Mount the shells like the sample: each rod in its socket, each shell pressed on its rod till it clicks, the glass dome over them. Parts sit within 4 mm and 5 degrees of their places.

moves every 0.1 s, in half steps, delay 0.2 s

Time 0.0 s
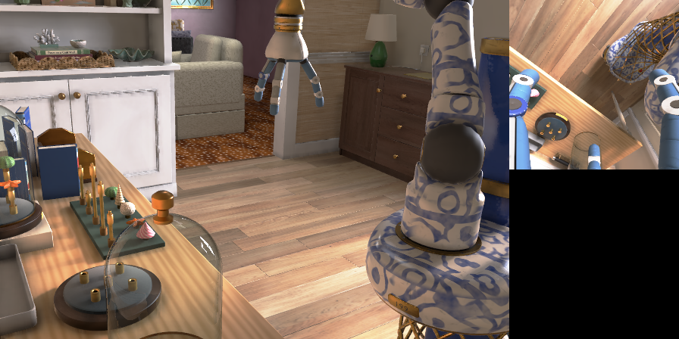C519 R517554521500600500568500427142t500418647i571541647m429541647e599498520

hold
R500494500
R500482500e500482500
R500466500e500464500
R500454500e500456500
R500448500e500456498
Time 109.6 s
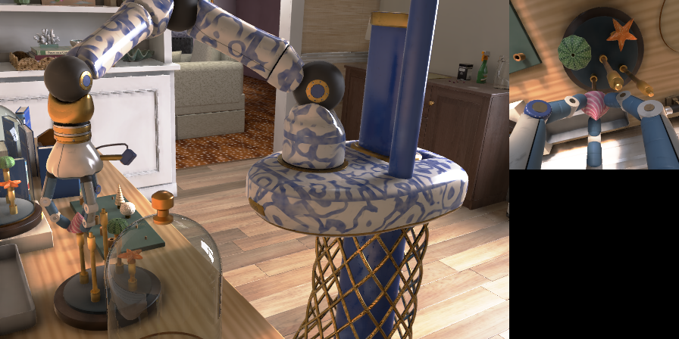C519 R424597454499600499473499404027t500481646i519512646m481512646e459508522

hold
R498532502
R498534502
R498536502
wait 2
R500524500
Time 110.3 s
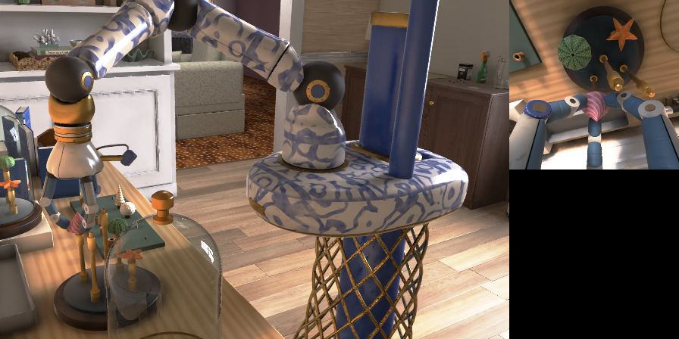C519 R424597454498600499473499404027t500482645i519513646m480513646e459508522

R500516502
R500506502
R500498502t500503499i494495498m506496498
R500498500t500502499i498499499m502499499
Rt500500499i501501500m499501500
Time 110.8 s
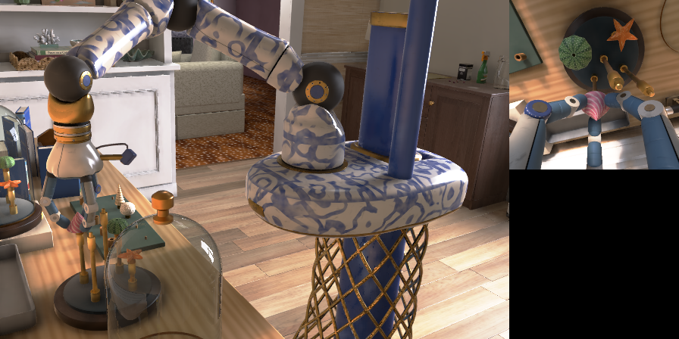C519 R424597454499600500473499404027t500481646i519512646m481512646e460507523

Rt500499500i502502500m498502500
Rt500498500i502502500m497502500
Rt500498500i502502500m497502500
Rt500497500i503502500m497502500
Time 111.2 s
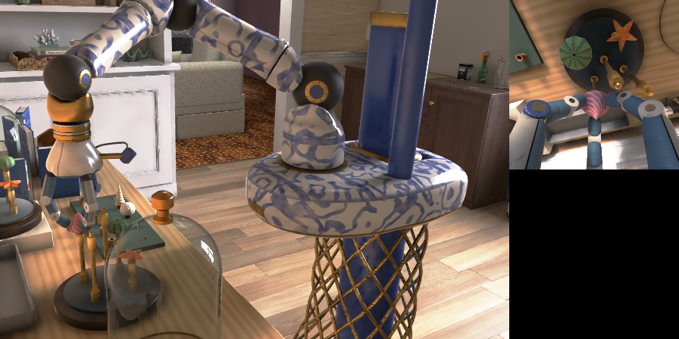C519 R424597454499600500473500404029t500480646i520513646m480512646e460507523

Rt500495500i502500500m498501500
Rt500495500m499500500
Rt500496500i501499500m499500500
R500498500
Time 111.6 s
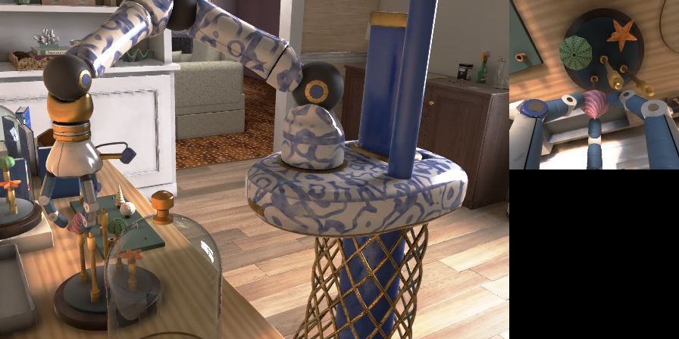C519 R424597454499600500473500404035t500477646i523515646m477514646e460507523

R500482500t500498501i501500500
R498466502500498500500
R499458514500496500500
R496458533500492500500t500497500i503501500m497501500
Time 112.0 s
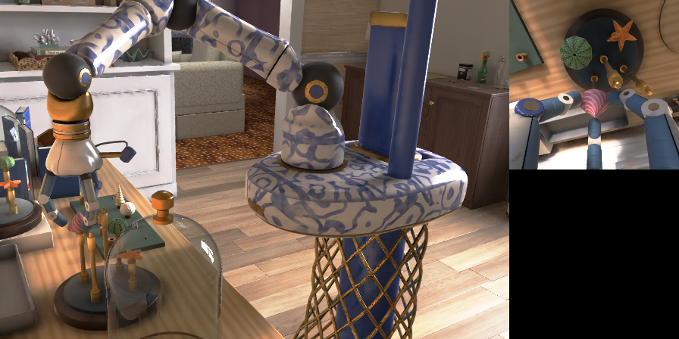C519 R424595454499600500473500404039t500473646i524514646m476514646e460506523

R495464562500488500500t500496500i504502500m496502500e523472547
R497476586500484500500t500496500e526474565
R497496600502482500500e525484573
R498516602502482498500
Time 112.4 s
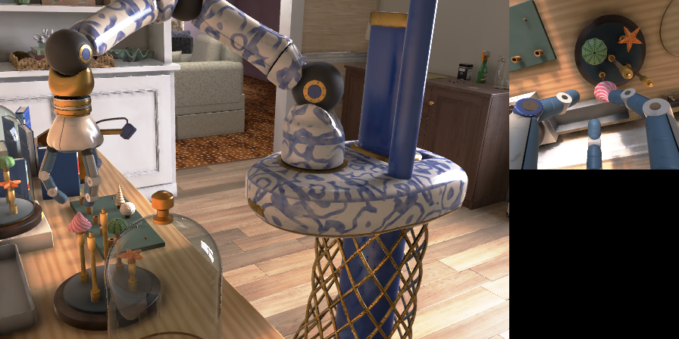C519 R424586461499600500478499402044t500470647i526515646m474515646e464501529

R500528602500482498500
R502534601500480500500
R501536599502480500500
R501538597502482500500
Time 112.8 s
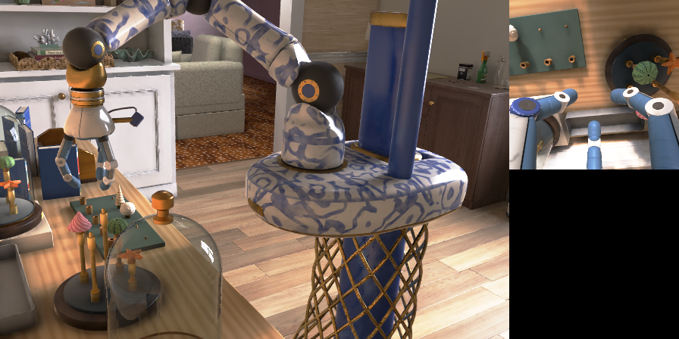C519 R423589483499600499492499400048t500468647i528516646m472516646e469500546

R501540597500482500500
R503540599500480500500
R503540597502480500500
R505542595502482500500
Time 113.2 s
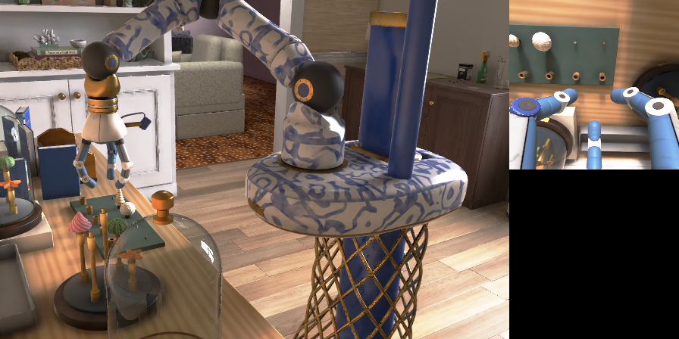C519 R423597505499600500507500400048t500468647i528516646m472516646e475503561

R504542591502482500500
R503542585500484500500
R501536561500488500500
R501528538502492500500
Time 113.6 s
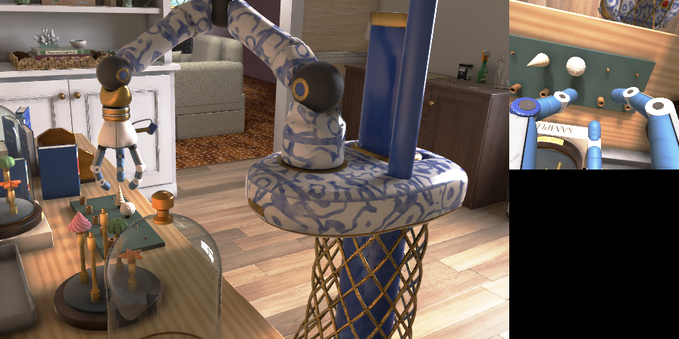C519 R424606527500600500522500402049t500468647i528516646m472516646e481508573

R501516516
hold
R500500500
hold
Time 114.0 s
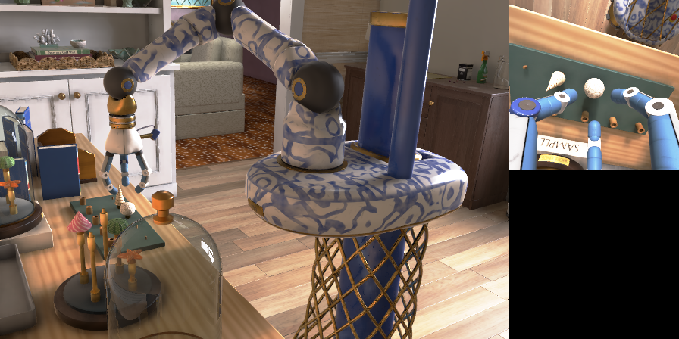C519 R424613536500600500528500404049t500468647i528516646m472516646e484512578

R500502500
R500514500
R502530498
R502544498
R500550498500500502500
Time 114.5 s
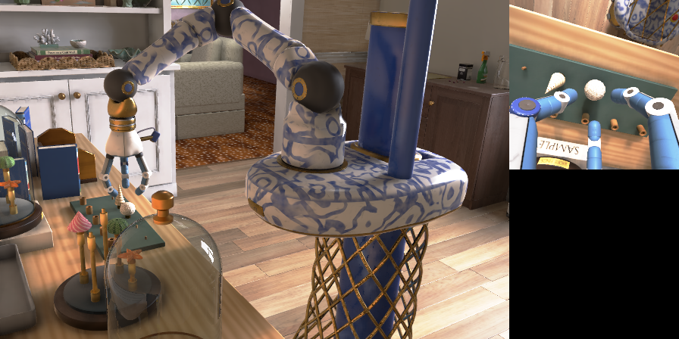C519 R424615536500600500528500404049t500468647i528516646m472516646e483513578

R500544500
R500532502
R500516500
hold
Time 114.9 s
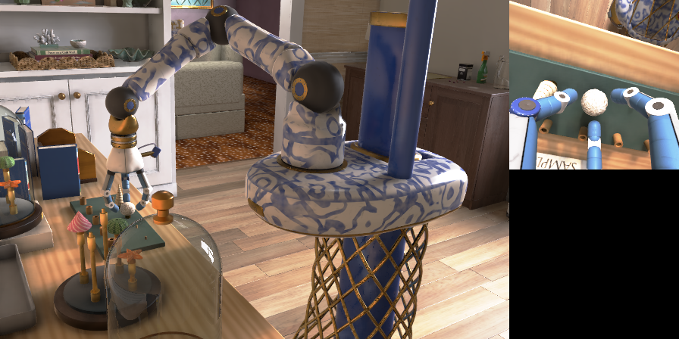C519 R424625536499600501528501404049t500468647i528516646m472516646e480518578

R500500500
Rt500503500i498499500m502499500
Rt500505500i496498500m504497500
Rt500505500
Rt500505500i496498500m504497500
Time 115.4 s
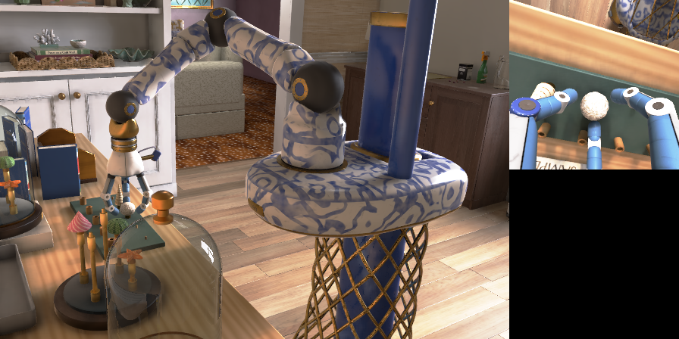C519 R424626536499600501528501404048t500468647i528516646m472516646e480520578

Rt500505500i496498500m504498500
Rt500505500i496498500m504498500
Rt500505500i496498500m504498500
Rt500503500i496497500m504498500
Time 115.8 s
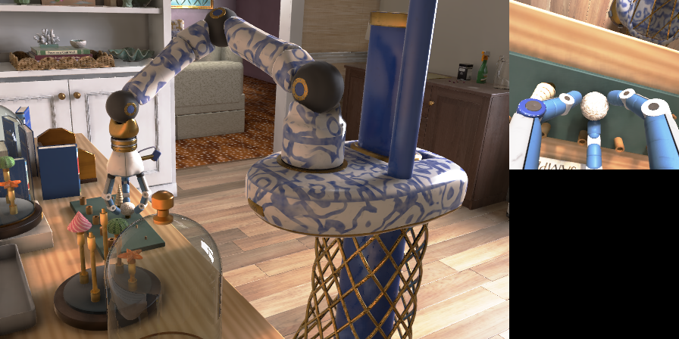C519 R424626536499600501528501404036t500475647i523514646m477513646e480520578

Rt500504498i495496498m505497498
Rt500509495i489493494m511493494
R500498500t500514493i484490491m516490491
R500484498t500513494i484491492
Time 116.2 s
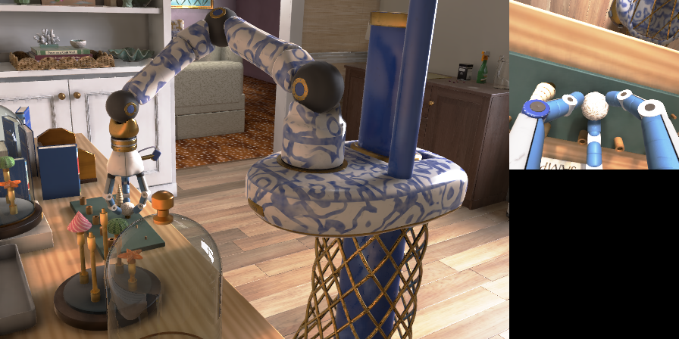C519 R424626536499600501528501404031t500477647i521512647m479512647e480520578

R501470492m515491493
R502462467
R504458442
R505452424500498500500
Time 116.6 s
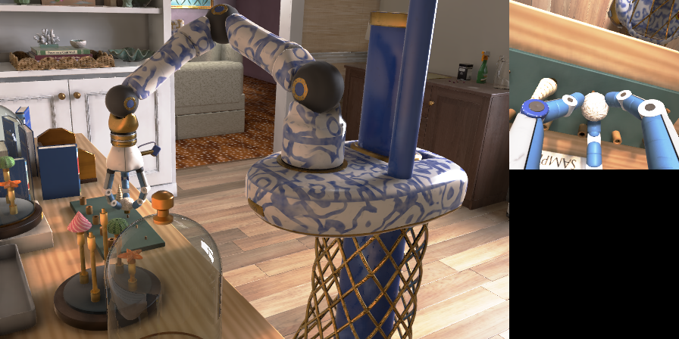C519 R424622535499600501528501404030t500478646i520512646m480511646e480518577

R505446414
R506444410500498498500
R508446407
R508448407
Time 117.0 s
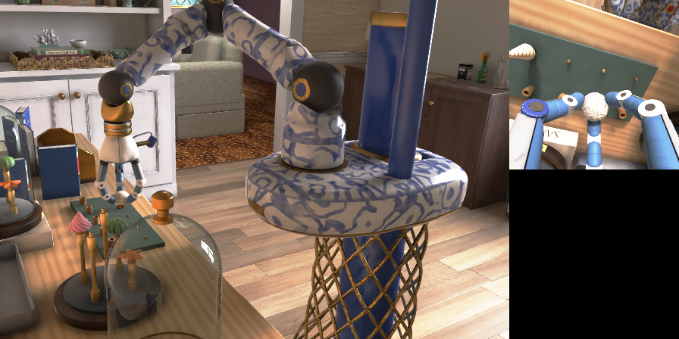C519 R425611517499600501529501404030t500478646i520512646m480511646e477511570

R506448408498498500500
R506448408
R508450405
R510452405500498498500
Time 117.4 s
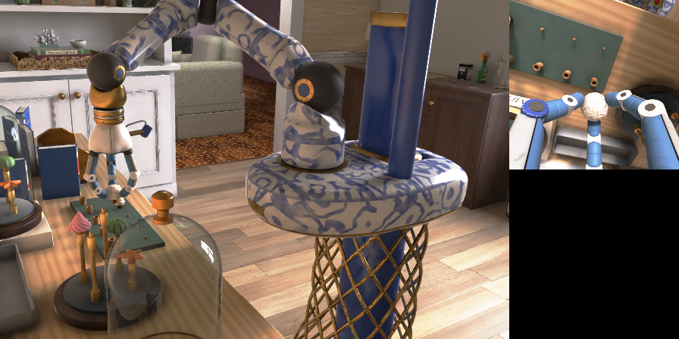C519 R427599497499600500530501405030t500478646i520512646m480511646e472505559

R509456403
R509460401498498500500
R511462401
R513464400500498500500
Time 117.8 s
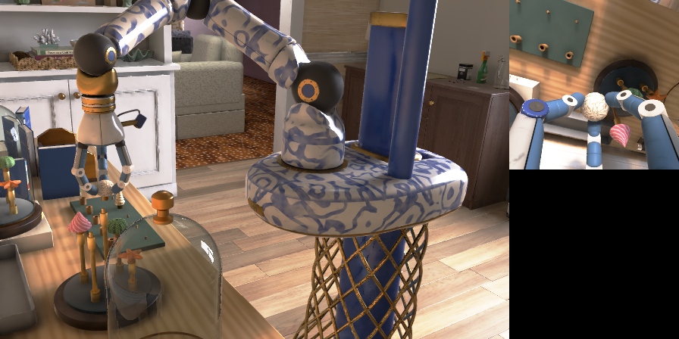C519 R429589475500600500531500405030t500478646i520512646m480511646e467502545

R513466400
R513470404
R513474410
R508484432498498500500
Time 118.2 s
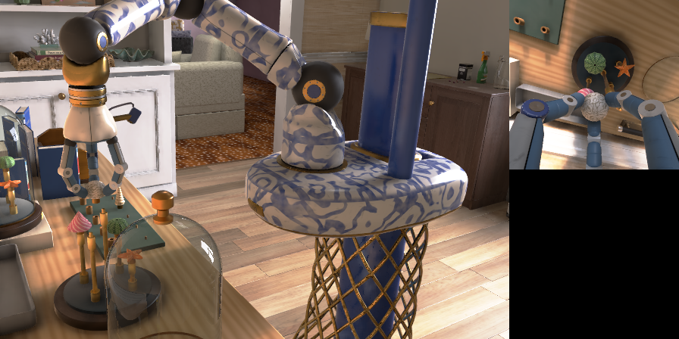C519 R432581453500600501532501405030t500478646i520512646m480511646e464501529

R506494452
R502498477
R501500494
hold
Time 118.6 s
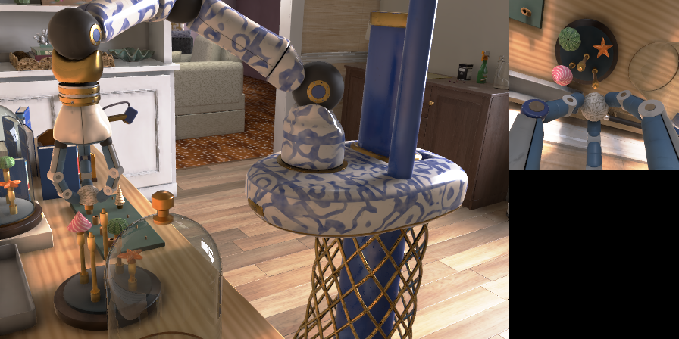C519 R434578440500600500533500406029t500478646i520512646m480511646e462503516

hold
R500514502
R500528502
R500536502
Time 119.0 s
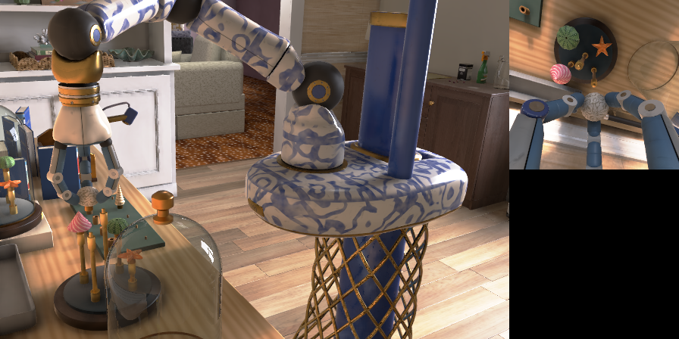C519 R434579439500600500533500406029t500478646i520512646m480511646e462503515

R500536500
R500530500
R500522500
R500518502
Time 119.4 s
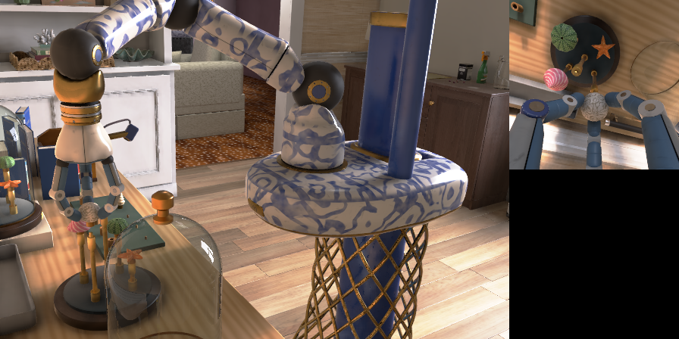C519 R434586440500600500533500406029t500478646i520512646m480511646e460506515

R500516500
hold
R500502500
hold
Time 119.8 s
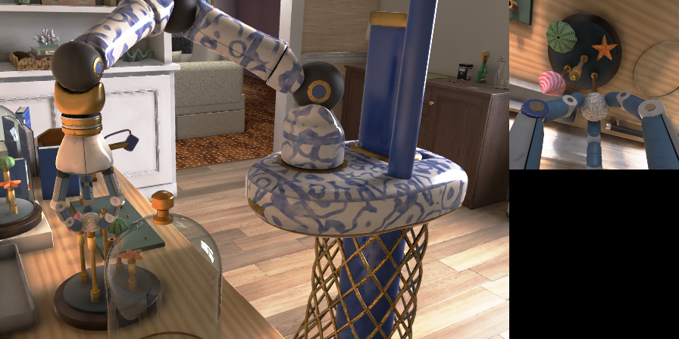C519 R434590440500600500533500406029t500478646i520512646m480511646e459508515

hold
Rt500509497i489493495m511493495
Rt500503499i496497499m504498499
Rt500499500i501500500m499500500
Rt500499500i501501500m499501500
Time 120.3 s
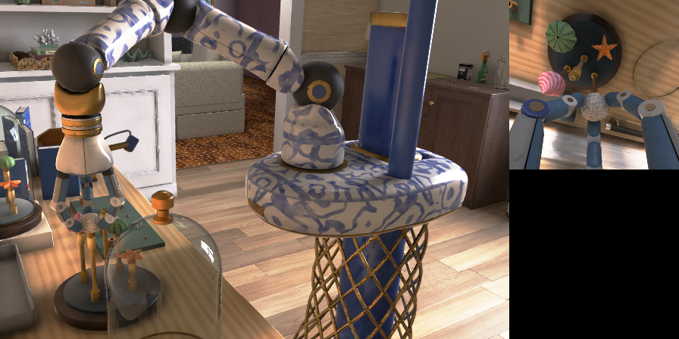C519 R434590440500600500533500406030t500478646i520512646m480511646e459508515

Rt500498500i501501500m499501500
Rt500498500i502501500m498501500
Rt500496500i503502500m497502500
hold
Rt500497500i502501500
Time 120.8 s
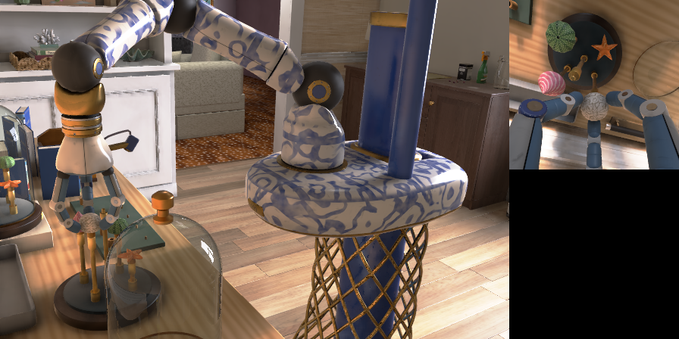C519 R434590440500600500533500406035t500475646i522513646m478513646e459508515

Rt500498500m498501500
R500498500t500503500i498499500m502499500
R500486500t500509500i493496500m507496500
R500474500t500512500i490494500m510494500
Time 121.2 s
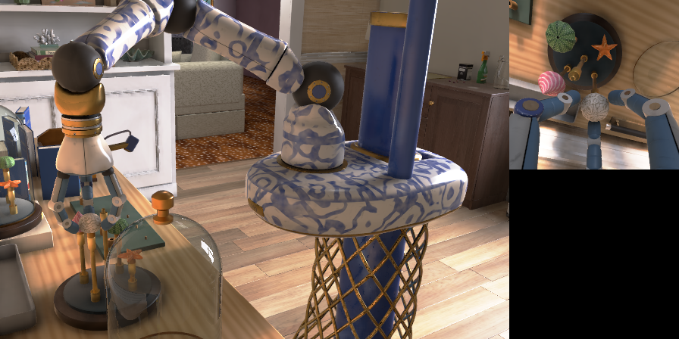C519 R434590440500600500533500406041t500471646i525515646m475514646e459508515

R500468500t500512500i490494500m510494500
R500470500t500503499i497498499m503498499
R500480500t500512495i485491492m515491492
Rt500503500i497498500m503498500
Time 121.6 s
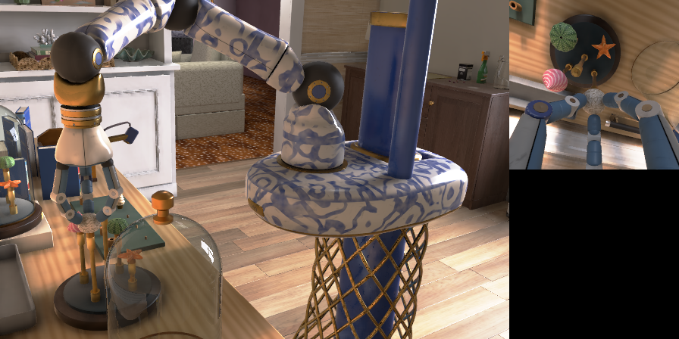C519 R434586440500600500533500406022t500482647i517510647m483510647e460506515

Rt500507497i491495496m509495496
Rt500512494i486492491m514492491
Rt500500502i501501503m499501503
Ri503502504m497502504
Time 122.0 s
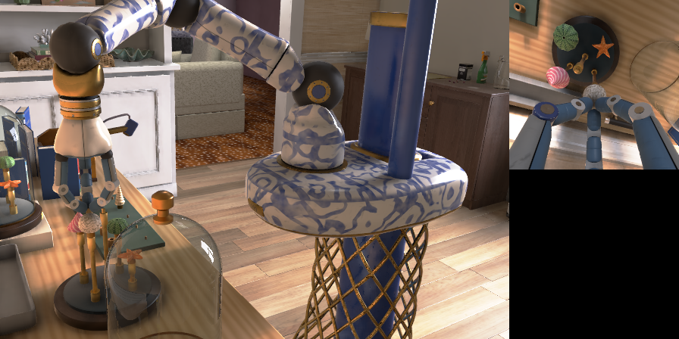C519 R434583440500600500533500406005t500489645i509505644m491505644e461505515

Rt500499503i502501504m498501504
Rt500503501i498499501m502499501
Rt500505500i496498500m504498500
Rt500505500i496497500m504498500
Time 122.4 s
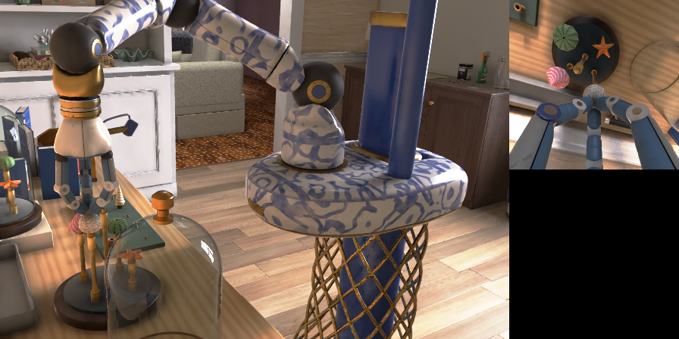C519 R434583440500600500533500406005t500490646i509505646m491505646e461505515

Rt500502499i497498499m503498499
R500502500t500505498i495496497m505497497
R500508500i494496496m506496496
R500514500m506497497
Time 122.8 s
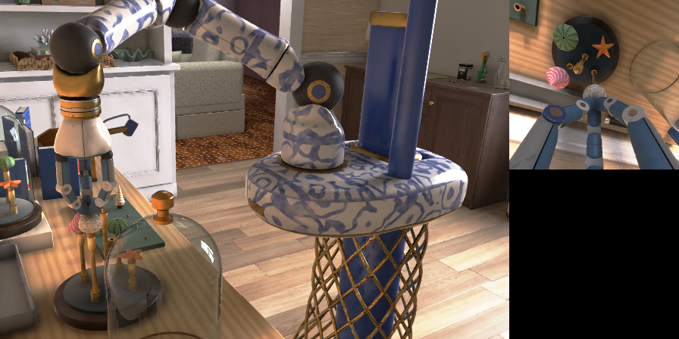C519 R434583440500600500533500406000t500493647i507504647m493504647e461505515

R500516500
R500522500t500510495i489494494m511493494
R498528500t500521487i476486482m524486482
R498532500t500530478i466480468m534480467
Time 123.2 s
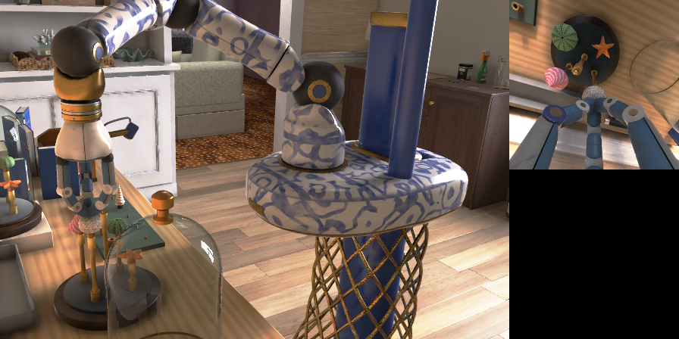C519 R434585440499600499533500406000t500493647i506504646m493504647e460506515

R498534500502500500500t500530477i465480466m535480466
Ri466480467
Rt500529479i467480468m534480468
R498532502
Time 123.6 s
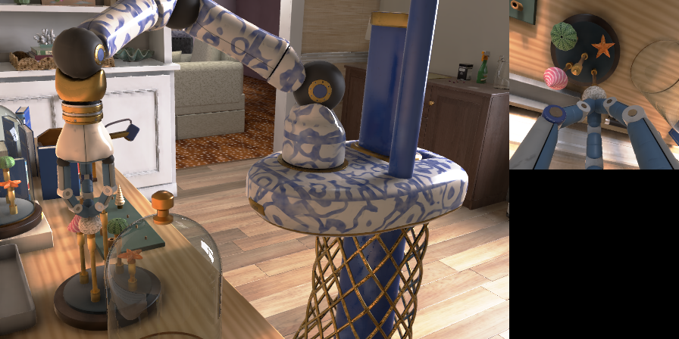C519 R434585439498600499533500406000t500495646i505504645m495503645e460506515

R498530502
R498516502
R498500500
R498478500
R499460504
